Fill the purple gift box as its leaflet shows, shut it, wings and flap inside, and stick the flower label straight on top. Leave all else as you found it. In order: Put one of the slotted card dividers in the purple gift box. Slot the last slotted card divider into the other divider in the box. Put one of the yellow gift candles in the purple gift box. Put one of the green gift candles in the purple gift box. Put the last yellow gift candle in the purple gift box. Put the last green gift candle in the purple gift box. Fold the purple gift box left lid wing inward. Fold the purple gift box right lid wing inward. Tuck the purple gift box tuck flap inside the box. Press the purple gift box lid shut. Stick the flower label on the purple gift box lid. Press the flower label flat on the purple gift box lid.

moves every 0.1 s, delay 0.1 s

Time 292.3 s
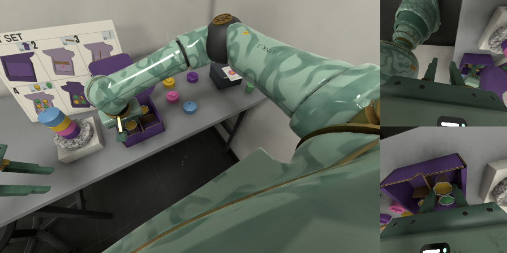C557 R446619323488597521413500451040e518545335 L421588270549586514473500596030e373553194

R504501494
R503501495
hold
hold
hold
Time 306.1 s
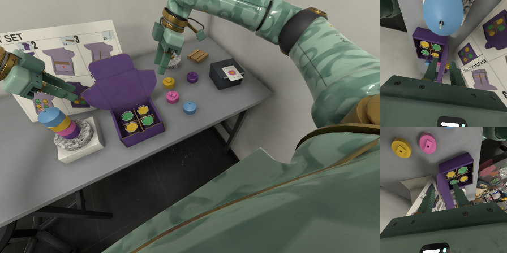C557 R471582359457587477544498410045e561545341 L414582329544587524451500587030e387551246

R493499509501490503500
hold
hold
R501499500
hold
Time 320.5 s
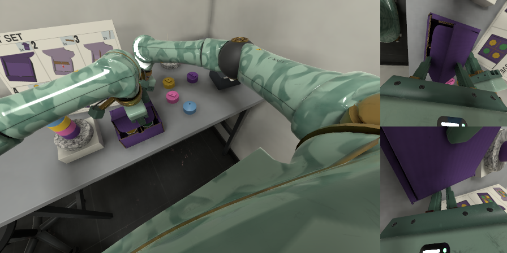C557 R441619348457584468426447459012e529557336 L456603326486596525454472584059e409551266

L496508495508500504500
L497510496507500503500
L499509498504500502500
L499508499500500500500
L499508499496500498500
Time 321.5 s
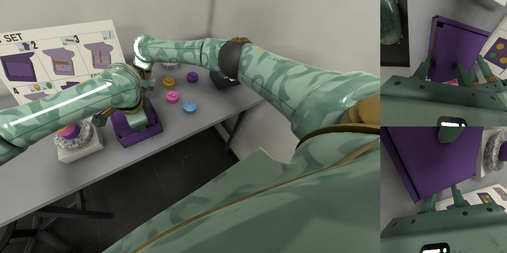C557 R441619348457584468426447459036e529557336 L456610323491598516453481586058e408554264

Re500517494 L502500498497500498500
Re499520492
R500500499e498519491 L501500499
Re496518491
R500501498e495518490
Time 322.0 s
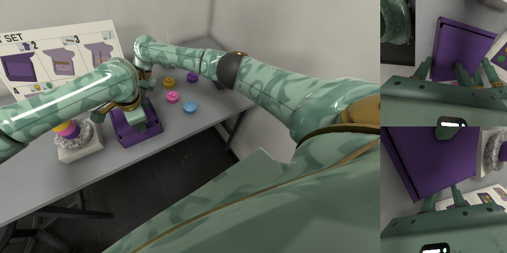C557 R441619348457584468426447459036e528567332 L456610323492599514453484587058e408554265

R500501498500500499500e493518488
R501498499e494515490 L501501499499500499500
R508487506e502504499 L501503498496500497500
R517475514e512494507 L502506497492500496500
R529472521500501501500 L502508497493500497500
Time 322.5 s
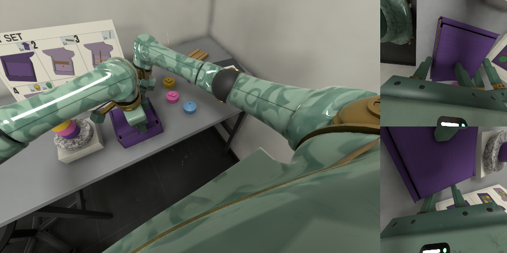C557 R444615350457585468426447459036e529571330 L456611322495599510453489587058e410554265

R537478523500503501500 L501510498496500498500
R540486518501508503500 L501507499
R539492510502514505500 L501504499
R536497505502516506500
R534500503502517506500 L500499499
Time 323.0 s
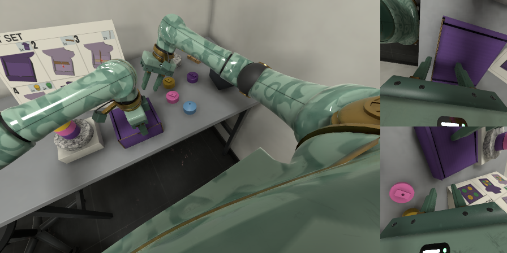C557 R463606359449583478423444469036e553574332 L456614322497600505452494588059e410556265

R532501502502517507500 L497483500500500498500
R532500502503517507500 L491466502501500497500
R533499502503517506500 L480464504501500495500
R533499502502516506500 L469471507502500492500
R533500502502516506500e542502478 L463475510503500490500
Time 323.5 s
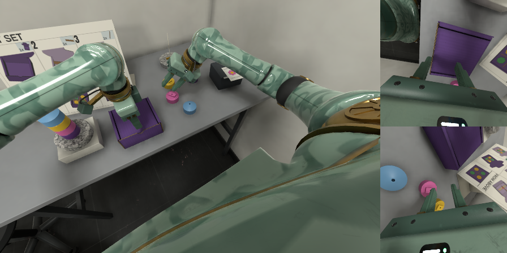C557 R481606361436577502423436491036e579578323 L450602323503600507452496588058e402550262

R534500502503517506500 L463476510503501489500
R534500503503517507500 L464476509503501489500
R534500503503517507500 L466477508503500490500
R535500503503517506500 L479486505
R535499502503517506500e532490473 L493495501
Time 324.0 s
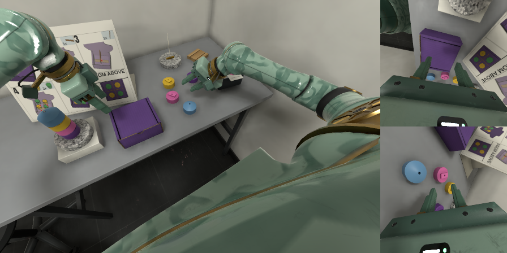C557 R502606362432567529433427513036e602574310 L431589328523597512452500588058e394548255

R535499502503517506500e527493471
R535500502503517506500e523499468
R535500502503517506500e517508463
R536501502503517506500
R537501502503518506500
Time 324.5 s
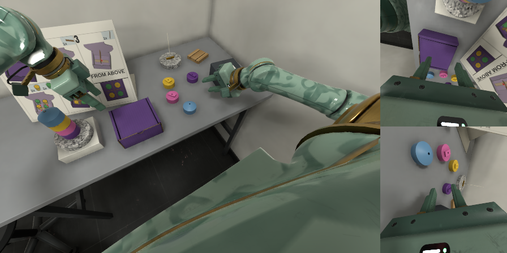C557 R521605364438557553449419528036e613575291 L431589328522597512452500588058e394548255

R537501502502518506500
R538501502502518506500 L500500500
R537501502503518505500
R538502501503518505500
R538501501502518506500
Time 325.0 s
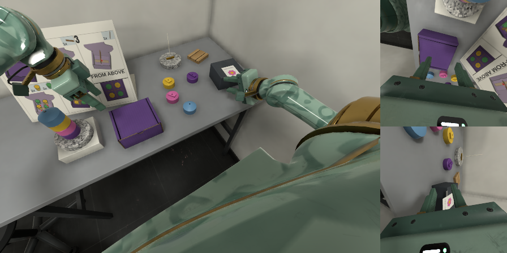C557 R539605365451549573467413536036e611585268 L431589328522597512452500588058e394548255

R537501501502518506500
R534502500503517506500
R522502500502511504500
hold
R501501500
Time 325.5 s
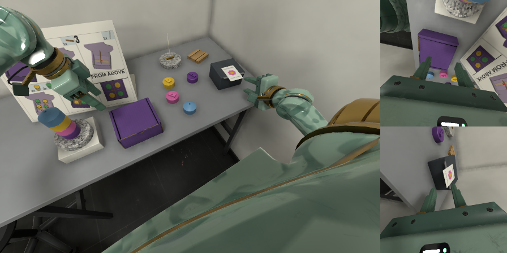C557 R555605366467542585485409539036e605592255 L431589328522597512452500588058e394548255

hold
hold
hold
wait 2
R499500501
L500500499
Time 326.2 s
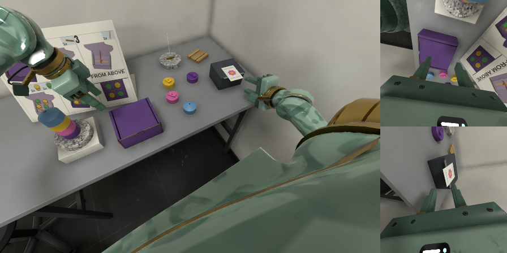C557 R555605366468542585485409539036e604592255 L431589328522597512452500588058e394548255

hold
hold
hold
R493504515 L500500500
R486508529500499500500
R486507530
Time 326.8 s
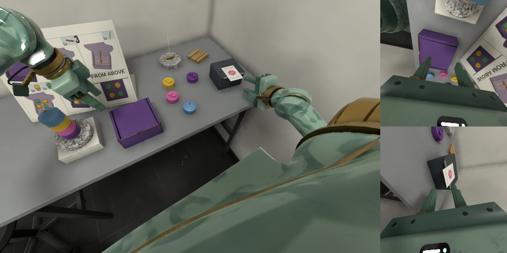C557 R553607371468542585485409539036e601595263 L430589328522597512452500588058e394548255

R490503523e495504526
R492500518
R494499515 L500499499
R496500509
hold
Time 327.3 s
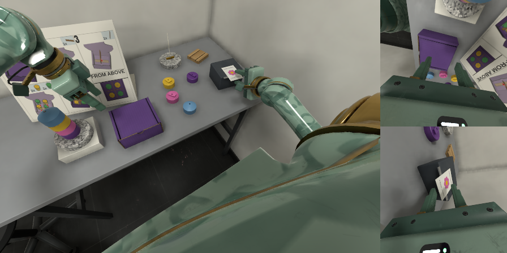C557 R548608382467542585485409539036e599597273 L431589328522597512452500588058e394548255

hold
R501499499
hold
hold
R500499500500500500464
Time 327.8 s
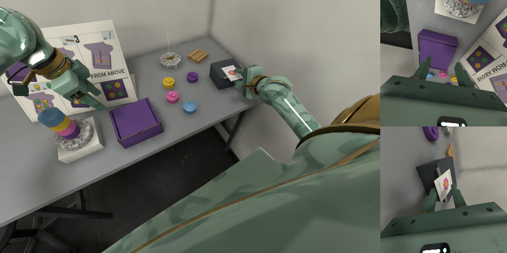C557 R548608382467542585485409539036e599597272 L430589328522597512452500588058e394548255

hold
hold
hold
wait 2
Re497502499
R500500499e491507497
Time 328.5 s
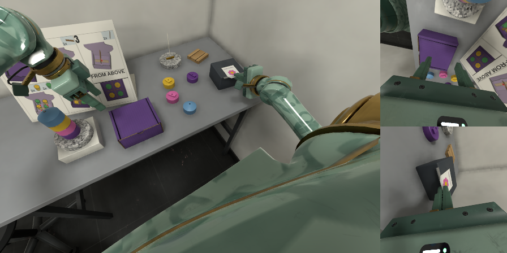C557 R548608382467542585485409539000e598597273 L430589328522597512452500588058e394548255

Re485511495
R499493499e489508498
R500483499e497501503
R497470497e502498508
R491460494500499500500
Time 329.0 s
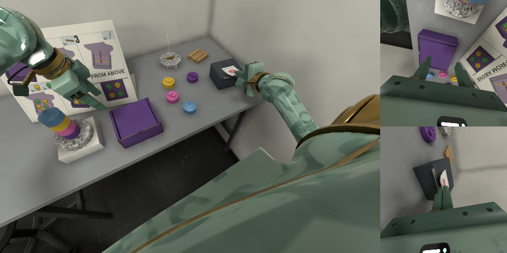C557 R547601381467542585485409539000e595599273 L430589328522597512452500588058e394548255

R478468487
R463487479500499500500
R454498474500498500500
R453501472500498500500
R452502471500498500500e467516490
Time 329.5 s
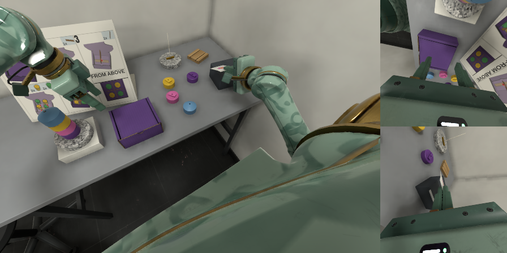C557 R526594368465542584483409539000e584606273 L430589328522597512452500588058e394548255

R453502472500498500500e467514490
R452501472500497500500e464513488
R452502471500497500500e462511486
R452501471500497500500e462509484
R453502471e464506484
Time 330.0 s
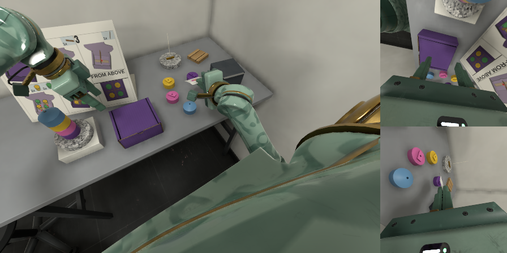C557 R500595353462542582482409538000e563612266 L430589328522597512452500588058e394548255

R453502471500498500500e466504484
R453502471500497500500e468502483
R453501471e471500486
R453501471500498500500e476499494
R453501472501497500500e483500506
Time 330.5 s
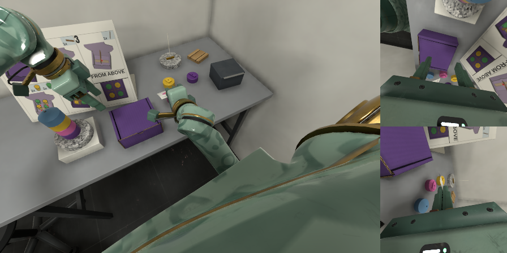C557 R477596339459542581481409538000e546613259 L430589328522597512452500588058e394548255

R454501472e486500515
R454502472500498501500e483499520
R455502472500497501500e480497522
R467501479500498500500e484497517
R486500491
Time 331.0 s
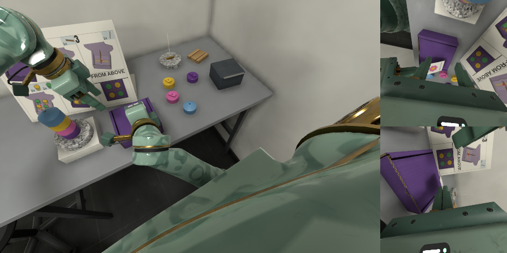C557 R453597325457542580480409536000e537612268 L431589328522597512452500588058e394548255

hold
hold
hold
hold
R499512502e504501496 L500499500500500499460
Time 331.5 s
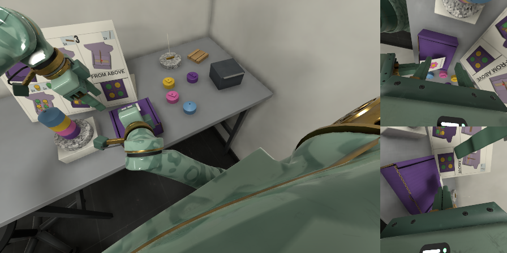C557 R453598325456542579480409537000e537612268 L430589328522597512452500588058e394548255

R499522504e506502492 L502501500500500500460
R500520502e506502490 L510508505498500504460
R502515498e506501491 L519515510496500508482
R503513497e506500494 L524518513495500510500
R502511497e506500498 L524518513495500511500
